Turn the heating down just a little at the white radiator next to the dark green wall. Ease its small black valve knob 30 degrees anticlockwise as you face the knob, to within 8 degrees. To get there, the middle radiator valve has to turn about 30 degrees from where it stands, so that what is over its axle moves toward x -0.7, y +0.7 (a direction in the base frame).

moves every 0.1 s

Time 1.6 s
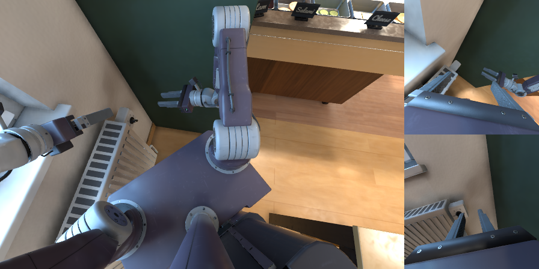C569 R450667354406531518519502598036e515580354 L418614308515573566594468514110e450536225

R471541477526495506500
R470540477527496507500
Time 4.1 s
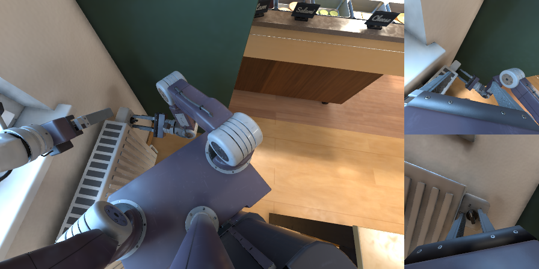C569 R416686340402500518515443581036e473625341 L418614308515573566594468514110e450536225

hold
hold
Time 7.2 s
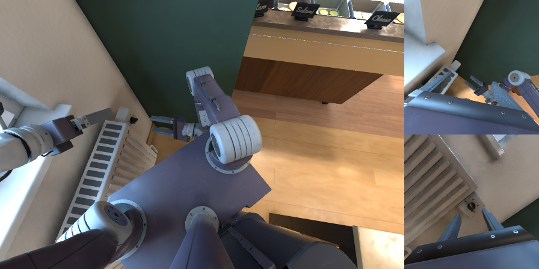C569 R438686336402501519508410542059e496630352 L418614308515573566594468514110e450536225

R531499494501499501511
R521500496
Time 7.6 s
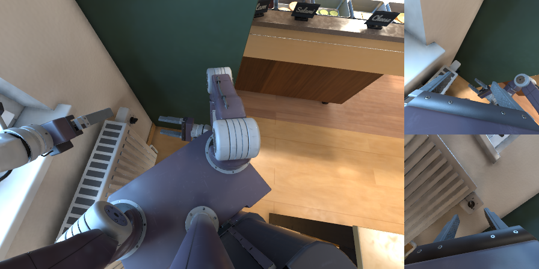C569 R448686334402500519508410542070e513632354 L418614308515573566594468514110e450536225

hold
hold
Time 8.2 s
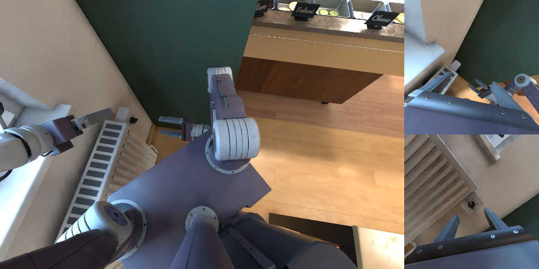C569 R448686334402500519508410542070e513632354 L418614308515573566594468514110e450536225

hold
hold
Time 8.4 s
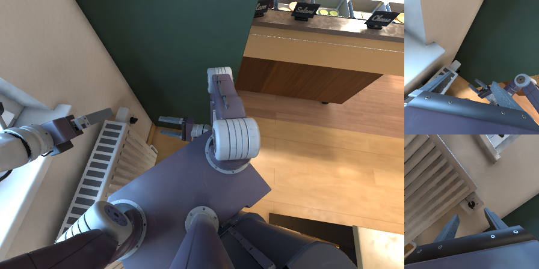C569 R448686334402500519508410542070e513632354 L418614308515573566594468514110e450536225

done
